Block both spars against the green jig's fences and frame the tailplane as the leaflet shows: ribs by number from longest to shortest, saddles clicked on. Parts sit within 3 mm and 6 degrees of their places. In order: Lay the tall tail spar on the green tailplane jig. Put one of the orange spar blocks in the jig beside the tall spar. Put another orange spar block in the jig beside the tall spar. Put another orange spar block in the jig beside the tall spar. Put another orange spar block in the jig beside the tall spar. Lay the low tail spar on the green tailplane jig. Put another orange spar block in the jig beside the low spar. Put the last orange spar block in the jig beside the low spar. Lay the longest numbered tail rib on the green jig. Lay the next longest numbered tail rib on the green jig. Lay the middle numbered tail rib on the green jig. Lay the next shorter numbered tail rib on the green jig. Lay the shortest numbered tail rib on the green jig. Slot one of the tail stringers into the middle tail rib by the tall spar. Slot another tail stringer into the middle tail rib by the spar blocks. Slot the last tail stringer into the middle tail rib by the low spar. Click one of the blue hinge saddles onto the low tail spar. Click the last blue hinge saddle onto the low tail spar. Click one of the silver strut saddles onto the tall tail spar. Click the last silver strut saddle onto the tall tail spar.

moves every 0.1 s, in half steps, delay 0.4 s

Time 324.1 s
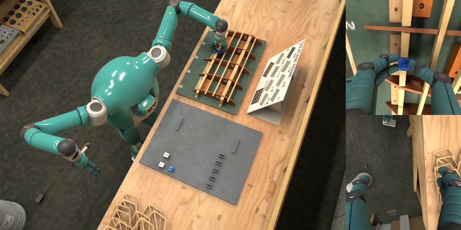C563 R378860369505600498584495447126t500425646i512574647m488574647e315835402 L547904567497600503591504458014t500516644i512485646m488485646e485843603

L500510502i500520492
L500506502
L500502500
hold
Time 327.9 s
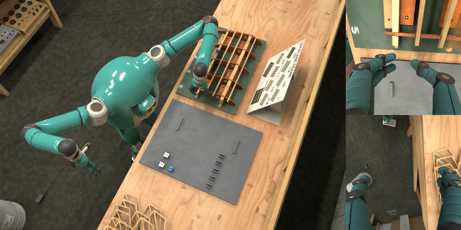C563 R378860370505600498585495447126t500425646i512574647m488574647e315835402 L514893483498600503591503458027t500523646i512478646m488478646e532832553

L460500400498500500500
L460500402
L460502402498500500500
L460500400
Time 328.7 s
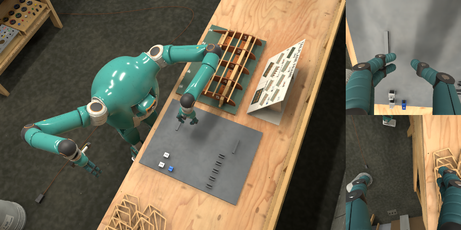C563 R378860370505600498584495447126t500425646i512574647m488574647e315835402 L497893439499600503591502459027t500523646i512478646m488478646e532829503

L466506412
L468508417
L467510421
L469514423
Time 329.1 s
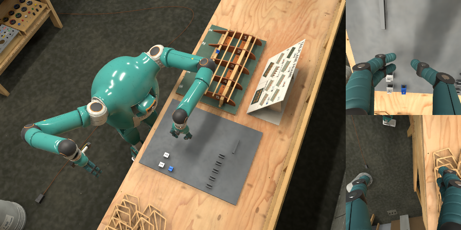C563 R378860370505600498584495447126t500425646i512574647m488574647e315835402 L489893417499600501591501459027t500523646i512478646m488478646e522831483

L471518427
L475524435
L480530447
L486534461
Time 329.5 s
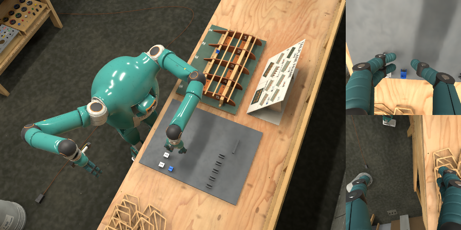C563 R378860370505600498584495447126t500425646i512574647m488574647e315835402 L483894401499600502591501459027t500523646i512478646m488478646e509835467

L493532478
L498524492
L500512498
L500504500
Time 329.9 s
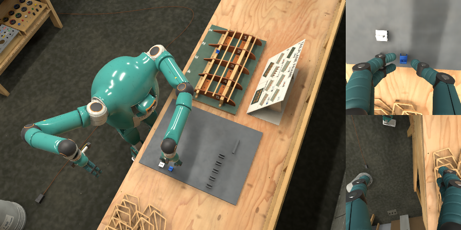C563 R378860369505600498584495447126t500425646i512574647m488574647e315835402 L476899384500600501591501459027t500523646i512478646m488478646e494841456

hold
hold
L500512500
L500522500498502498500
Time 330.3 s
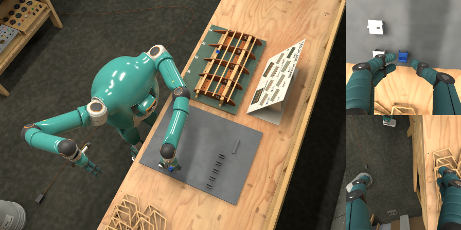C563 R378860370505600498584495447126t500425646i512574647m488574647e315835402 L475904381500600501591501458027t500523646i512478646m488478646e491845454

L498526500
L500524500
L500520500
L500514500
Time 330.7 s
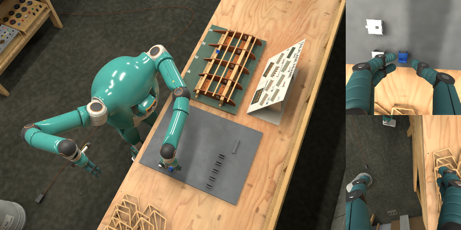C563 R378860370505600498584495447126t500425646i512574647m488574647e315835402 L475906381500600501591500458027t500523646i512478646m488478646e491845454

L500508500
hold
hold
Lt500496500i500504500m500504500
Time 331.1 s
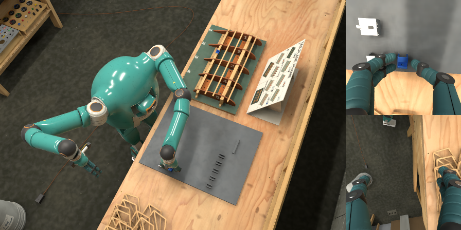C563 R378860370505600498584495447126t500425646i512574647m488574647e315835402 L475911381501600500591499458027t500523646i512478646m488478646e492847453

Lt500495500i500505500m500505500
Lt500495500
Lt500495500i500505500m500505500
Lt500499500i500501500m500501500
Lt500490496i500508497m500507497
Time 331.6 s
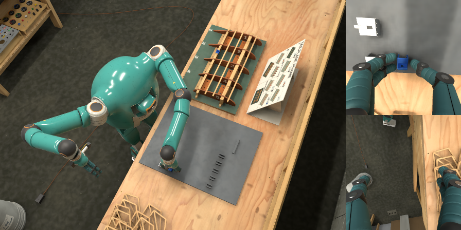C563 R378860370505600498584495447126t500425646i512574647m488574647e315835402 L475912381501600500591499458024t500521646i512480647m488480646e492848453

Lt500480491i500515494m500515494
Lt500476487i500518492m500518492
Li500518492
Lt500477488i500520492m500519492
Lt500476488i500521491m500521491
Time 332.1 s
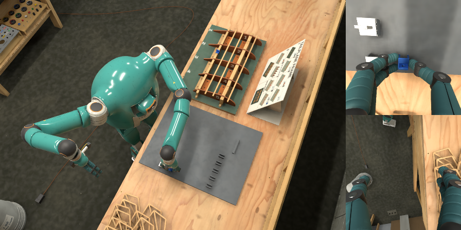C563 R378860370505600498584495447126t500425646i512574647m488574647e315835402 L475912381501600500591499458017t500517646i512484647m488483646e492848453

hold
hold
L500492500
L500482502
